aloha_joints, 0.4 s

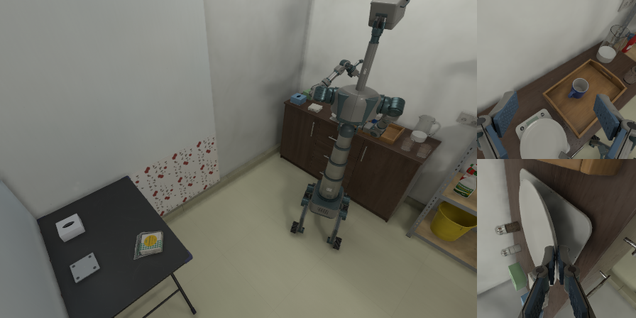R joints 31 0 -68 79 -22 -71 -17, 528 76 59, 80 0 -60, -60 0 -80, 4. L joints 61 17 -32 92 -115 78 -12, 613 9 433, 42 -71 -57, -86 -51 -1, 96. Torso joints 474. Base. Camera -1715 7 1310, 68 35 -64, 44 -90 -2
[1.062, 0.299, -0.565, 1.602, -2.011, 1.362, -0.205, 1.00, 0.533, 0.007, -1.178, 1.386, -0.383, -1.244, -0.289, 0.04, 0.474, 0.000, 0.000, 0.000]

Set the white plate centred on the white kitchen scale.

[1.061, 0.298, -0.565, 1.601, -2.011, 1.362, -0.205, 1.00, 0.523, -0.002, -1.184, 1.331, -0.396, -1.206, -0.266, 0.20, 0.474, 0.000, 0.000, 0.000]
